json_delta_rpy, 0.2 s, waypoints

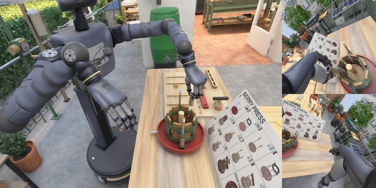R 538 -289 387, 0 0 -100, 100 0 0, 96, tips 15 -12 123, 21 106 124, 4 106 125, -13 107 122, -28 104 102. L 647 71 268, 0 0 -100, -86 51 0, 14, tips 15 -33 124, 23 -63 125, 6 -61 125, -10 -43 56, -22 -42 51. Base. Camera 842 -534 745, -51 62 -59, 81 58 -10

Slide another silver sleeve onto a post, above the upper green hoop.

{"right": {"position": {"x": -0.2, "y": 0.1, "z": 0.0}, "thumb": {"thumb_x": 0.0, "thumb_y": 0.1, "thumb_z": 0.0}}, "left": {"position": {"x": 8.4, "y": -55.5, "z": 27.4}, "rotation": {"roll": -0.1, "pitch": -0.2, "yaw": 0.0}, "grip": 0.00, "thumb": {"thumb_x": 0.0, "thumb_y": -9.4, "thumb_z": -2.9}, "index": {"index_x": -0.7, "index_y": 4.4, "index_z": -1.6}, "middle": {"middle_x": -0.1, "middle_y": 5.0, "middle_z": -2.0}, "ring": {"ring_x": -0.3, "ring_y": 0.4, "ring_z": 0.0}, "little": {"little_x": 0.5, "little_y": 0.5, "little_z": 0.6}}}
